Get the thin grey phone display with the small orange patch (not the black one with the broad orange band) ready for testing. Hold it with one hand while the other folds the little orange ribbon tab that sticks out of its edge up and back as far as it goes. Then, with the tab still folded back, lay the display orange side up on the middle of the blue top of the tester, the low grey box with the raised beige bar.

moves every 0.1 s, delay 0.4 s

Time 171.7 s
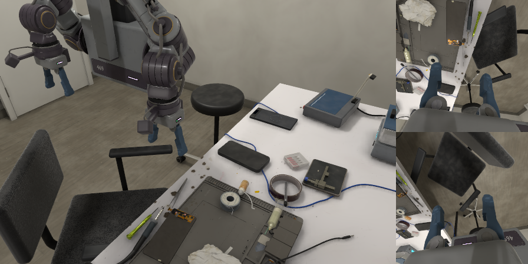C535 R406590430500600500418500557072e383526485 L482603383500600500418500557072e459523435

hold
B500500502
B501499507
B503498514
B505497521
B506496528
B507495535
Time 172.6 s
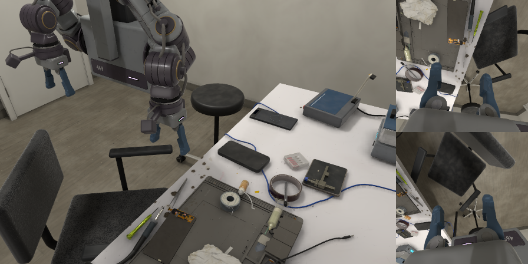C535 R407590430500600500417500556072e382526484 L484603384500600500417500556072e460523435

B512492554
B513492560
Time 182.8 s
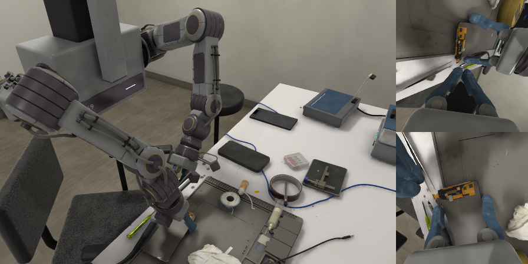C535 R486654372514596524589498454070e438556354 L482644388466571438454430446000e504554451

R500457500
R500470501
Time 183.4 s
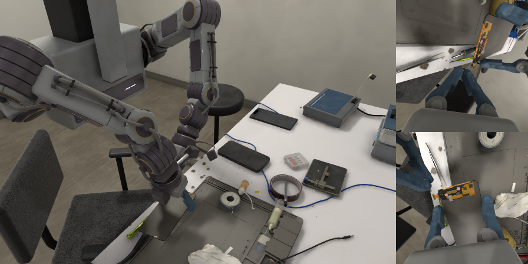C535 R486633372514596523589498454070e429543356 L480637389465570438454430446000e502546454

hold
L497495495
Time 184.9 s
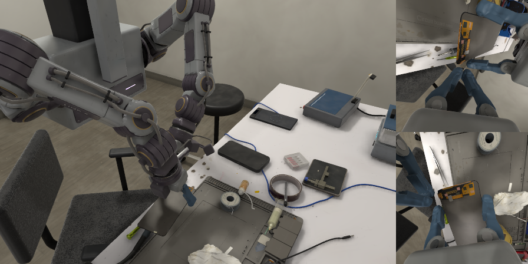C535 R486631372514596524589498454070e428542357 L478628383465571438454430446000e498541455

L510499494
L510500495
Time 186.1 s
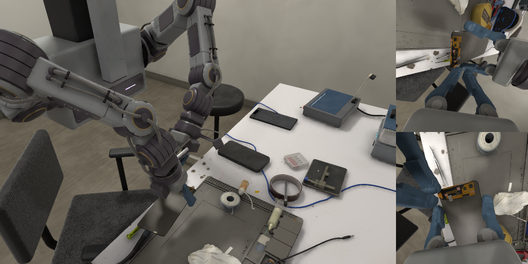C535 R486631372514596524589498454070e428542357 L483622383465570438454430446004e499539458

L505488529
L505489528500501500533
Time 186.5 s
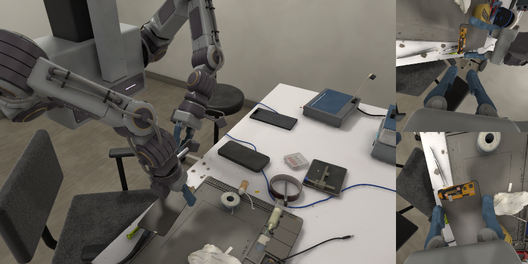C535 R486631372514596524589498454070e428542357 L486615395466570438454430446021e499532469

L504490528501500500500
L504491526
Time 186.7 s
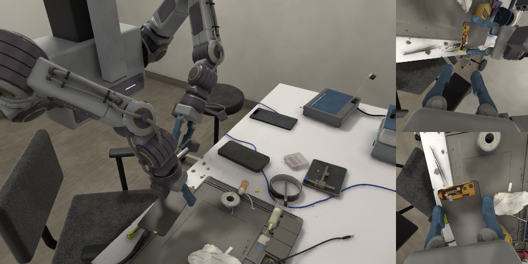C535 R486631372514596524589498454070e428542357 L487613400466570438454430446043e499529475

L503493519
hold
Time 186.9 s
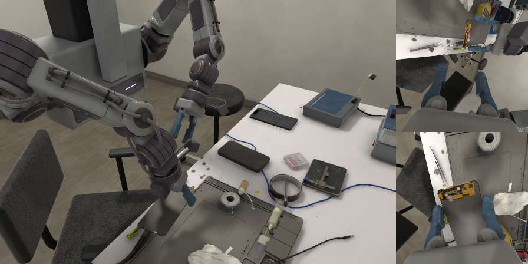C535 R486631372514596524589498454070e428542357 L488611404466570438454429446061e498527479

hold
hold
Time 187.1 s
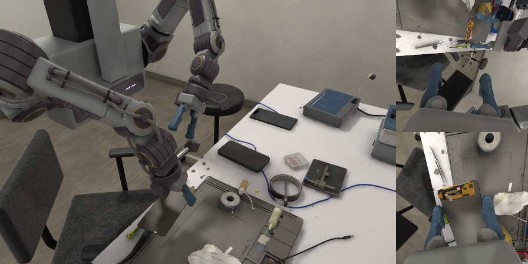C535 R486631372514596524589498454070e428542357 L488610408466570438454430446072e498527481

hold
hold
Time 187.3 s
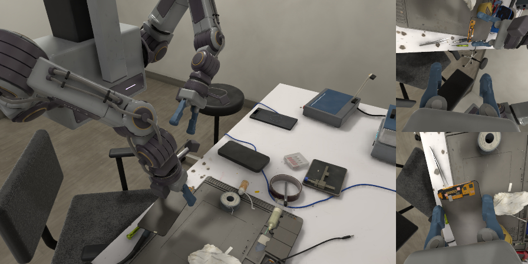C535 R486631372514596524589498454070e428542357 L489609411466571438454430446072e497525486

hold
B500502501
B501510504
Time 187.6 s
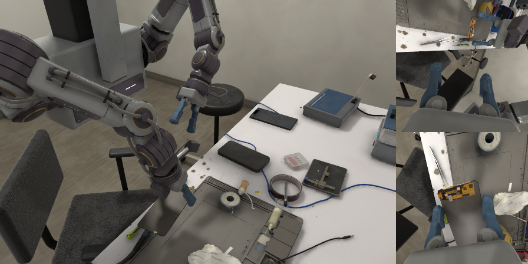C535 R486631372514596524589498454070e428542357 L489608411466571438454430446072e497525486

B501521507
L502500503500500500500 B501534510
L502500503 B502544513
B502553516
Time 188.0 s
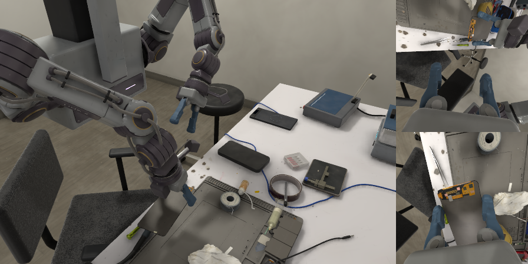C535 R486631372514596524589498454070e429542358 L489608412466571438454430446072e498525487

B502560519
B502566521
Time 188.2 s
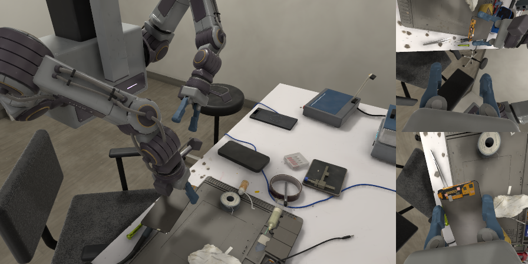C535 R489631375514596524589498455070e432542360 L491609414466571438455430445072e499525489

B502569522
B502571522
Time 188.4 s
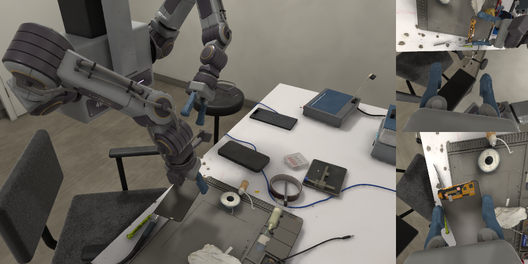C535 R498631386513596524590498457070e443542372 L499609426468571437456430444072e506525503

B502570521
B503567520
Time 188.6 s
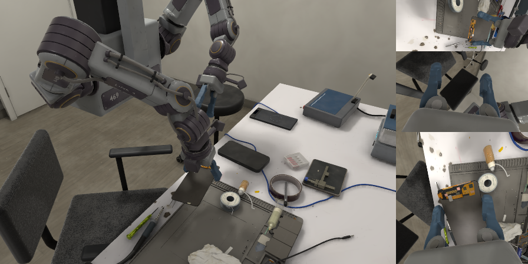C535 R507631398512596524592498460070e453542383 L507608438469570436457430443072e513525517

B502561519
B502554517
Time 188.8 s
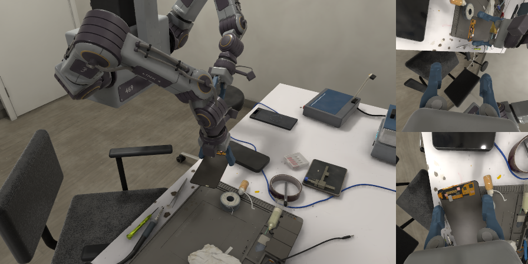C535 R518631413512596525593498463070e464542396 L516608453471571435459430442072e519525531

B502546515
B502537511
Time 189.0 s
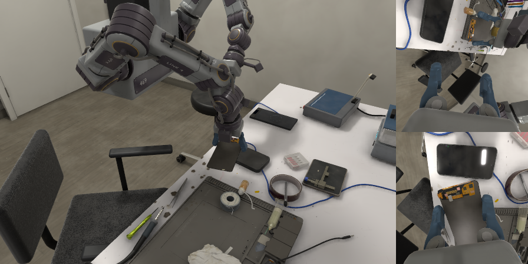C535 R525631424511596525594498465070e469542403 L523608464473571435461430441072e523525539

B501526508
B500514504
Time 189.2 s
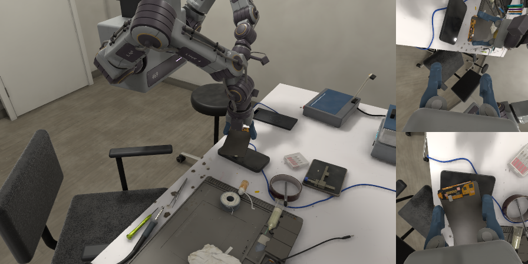C535 R534631438510596525595498468070e478542414 L531608477475571434462430440072e528525552

B501507502
B503509503
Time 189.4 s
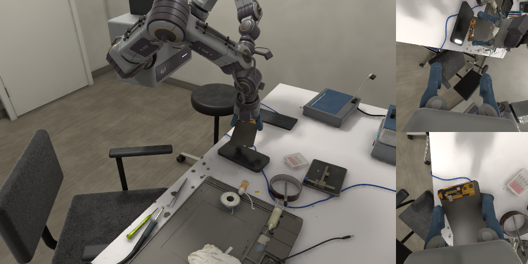C535 R540631449510596526595498470070e485542424 L536609488476571433464430439072e532525562

B506519507
B510532511
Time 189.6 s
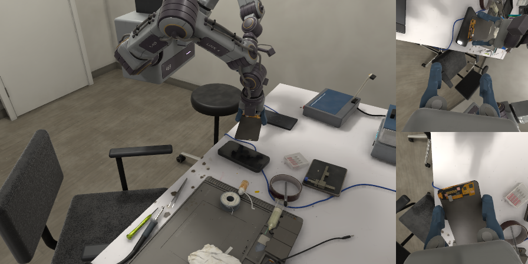C535 R544631455509596526596498471070e489542429 L539608494477571433464430438072e534525569

B513544514
B516552516
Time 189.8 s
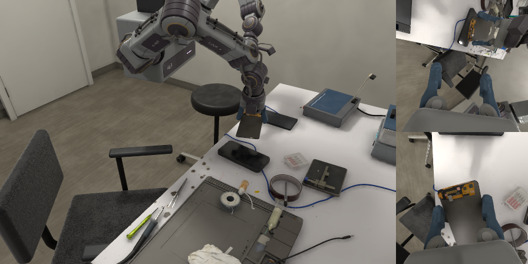C535 R544631456509596526596498471070e490542431 L540609496477570433465430438072e535525570

B517559518
B519563520
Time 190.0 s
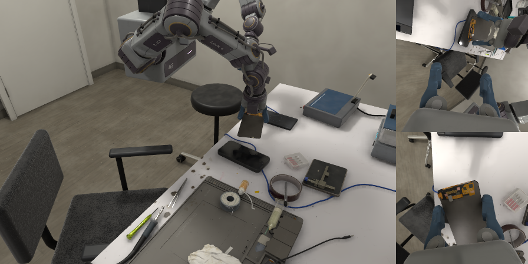C535 R548631460509596526596498472070e496542436 L543609499478570432465430438072e538525577

B520566521
B520567522
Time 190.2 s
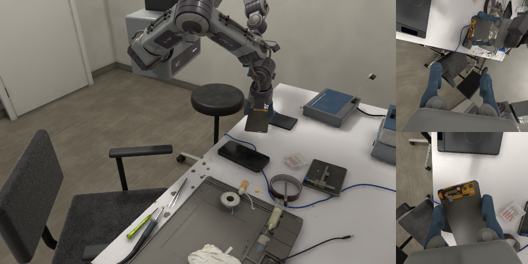C535 R554631467509596526596498474070e500542440 L548609506479571432466430437072e541525581

B519567522
B518564521
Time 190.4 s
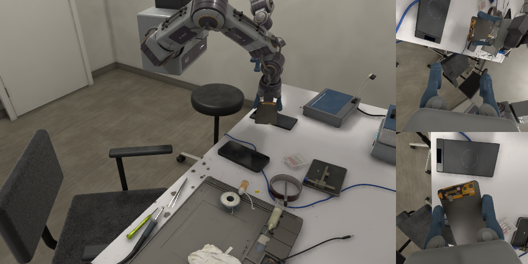C535 R566631482508596526597498477070e516542457 L559609521481570432468430436072e551525599

B517558518
B516551516
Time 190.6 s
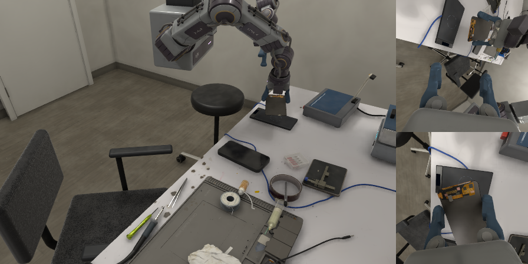C535 R577631496507596526598498480070e528542469 L569609535483571431470430435072e558525612

B513543514
B510533511
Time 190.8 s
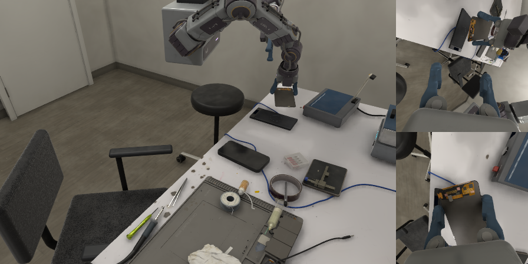C535 R587631511506596527599498483070e539542482 L577608549486571431472430434072e564525626

R499500499 B507522507
B504511504
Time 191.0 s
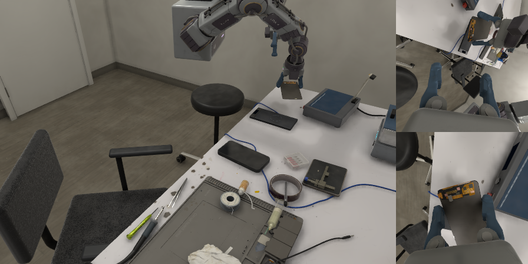C535 R593631521506596527599498485070e543542488 L583608559487571430474430434072e567525632

hold
hold
